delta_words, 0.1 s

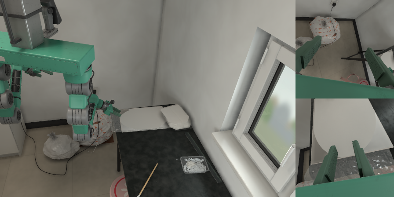R -123 1186 1385, 80 57 16, 19 0 -98, 35. L -714 981 1556, 45 67 59, 89 -39 -24, 104. Base. Camera 1264, 4 59 80, 100 -8 0

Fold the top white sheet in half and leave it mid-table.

R right 4 down 10 away 2 L right 0 B500500500
